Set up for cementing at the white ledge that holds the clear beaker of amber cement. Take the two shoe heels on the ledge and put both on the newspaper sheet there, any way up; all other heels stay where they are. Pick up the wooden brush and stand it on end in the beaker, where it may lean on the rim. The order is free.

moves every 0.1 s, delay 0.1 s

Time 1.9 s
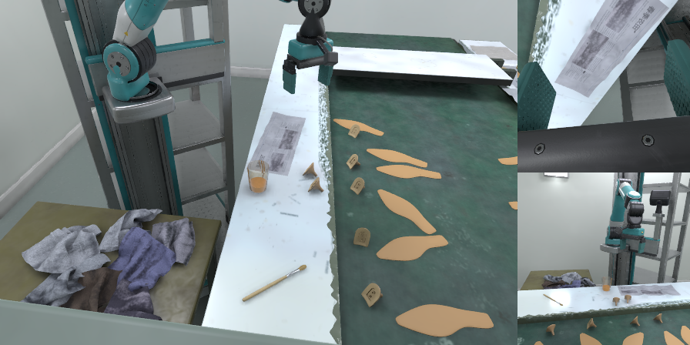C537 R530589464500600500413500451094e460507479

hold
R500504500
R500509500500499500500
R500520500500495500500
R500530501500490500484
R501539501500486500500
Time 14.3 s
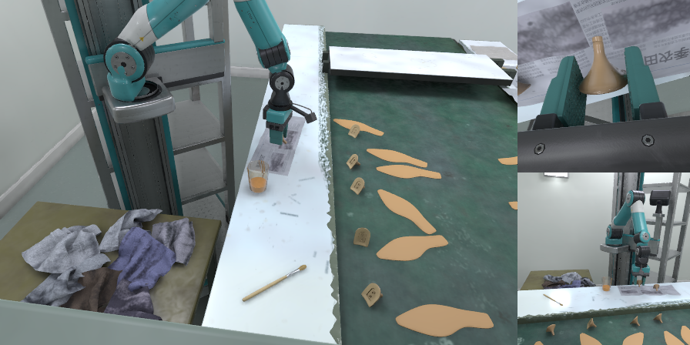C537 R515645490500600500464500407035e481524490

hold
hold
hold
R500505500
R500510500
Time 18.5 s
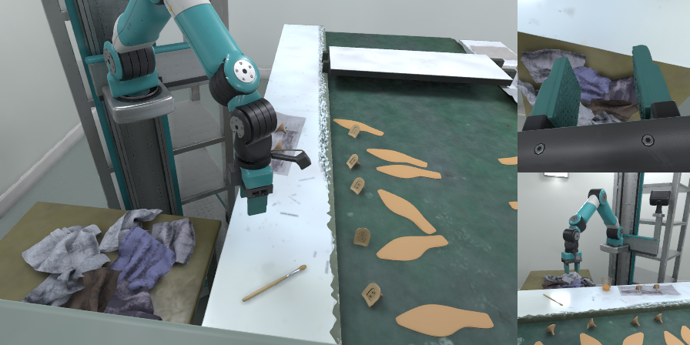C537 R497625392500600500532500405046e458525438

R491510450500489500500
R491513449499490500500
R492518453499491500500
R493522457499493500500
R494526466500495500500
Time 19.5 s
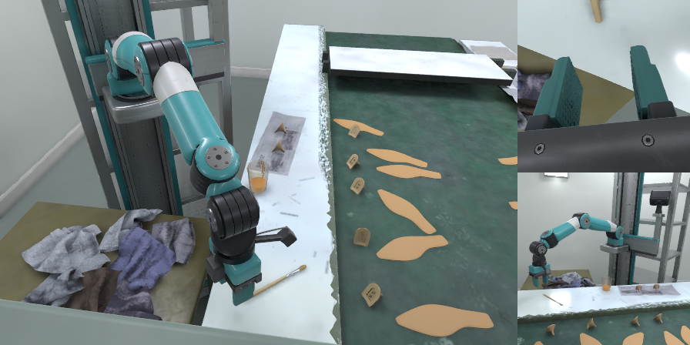C537 R490642354500600500554500416043e455559416

hold
hold
R505503503
R510507507
R516514511
R517519512
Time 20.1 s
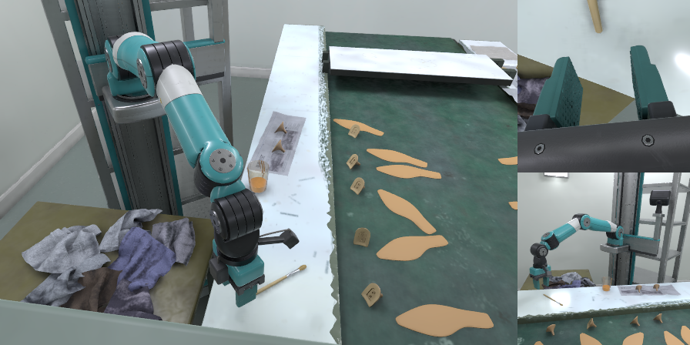C537 R492645355500600500554500416043e457560416

R514522510500499500500
R508519506
R504514503
R502509501
hold
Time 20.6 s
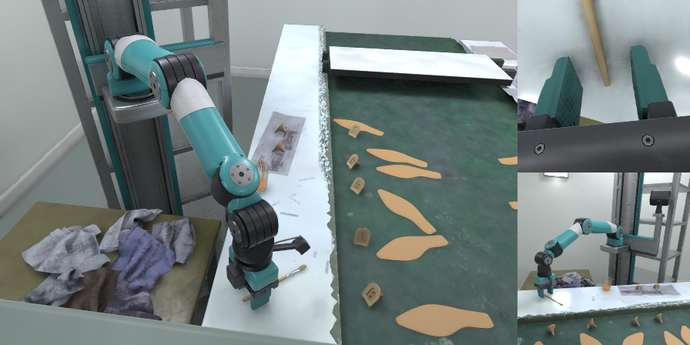C537 R498654359500600500554500416043e461567417

hold
R500499500500500500460
R500500500500500500460
R500500500500500500465
hold
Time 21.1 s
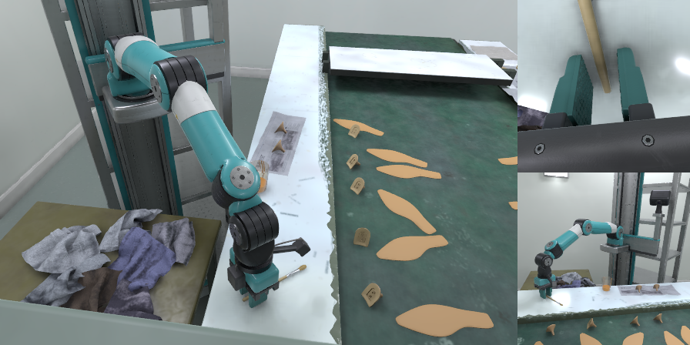C537 R498655359500600500554500416014e461568417

hold
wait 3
R500494500500500500508
R500486501
R499473503499500501500
R499464507498498503500
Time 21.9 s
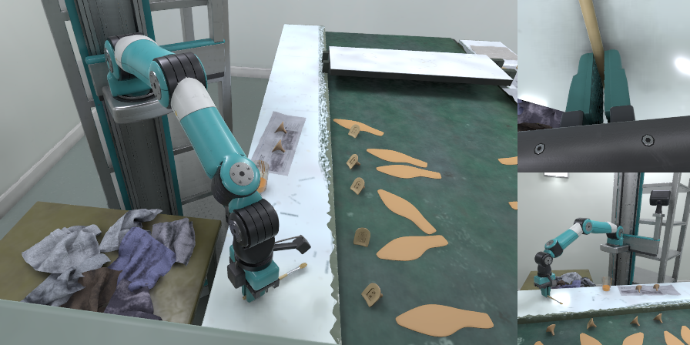C537 R498652360500600500554500416006e461565417

R499458512495495507500
R498459516492493511500
R498462520491492513500
R497466523490492514500
R497471525489492513500
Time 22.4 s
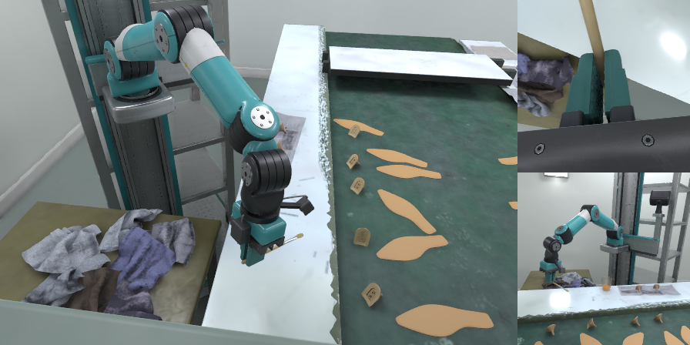C537 R497632366486598488562499422007e465545428

R497472528489492513500
R497475529489492513500
R498477531488492512500
R498479533488491512500
R498481534488491511500
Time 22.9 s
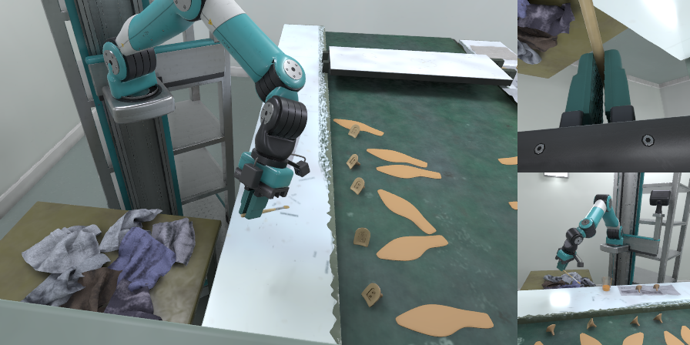C537 R496617381469588465573499432007e471531445

R499482535487492511500
R499483534487492510500
R499483535487492510500
R499483535486492509500
R500485536486492509500
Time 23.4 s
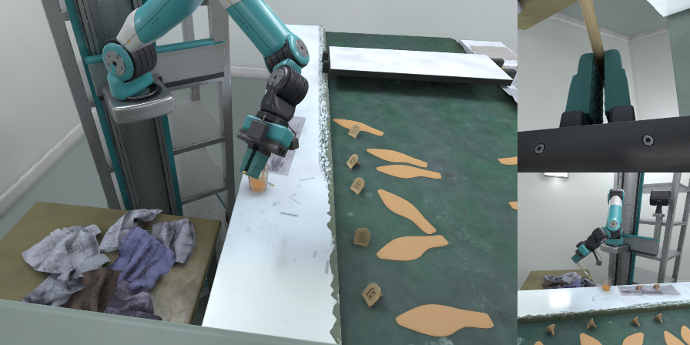C537 R495608400461570440583500445007e475523464

R499485536486492508500
R499486537486492508500
R499487538486493507500
R500491538490495505500
R500494533494497503500
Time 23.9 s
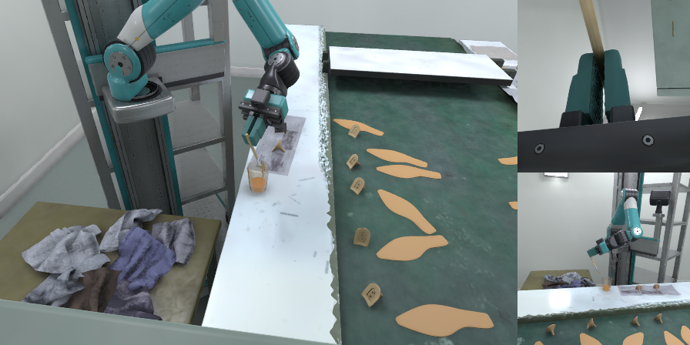C537 R495600420463545419591500458007e479522482

R499497524
R499499514499500501500
R500500506
hold
hold
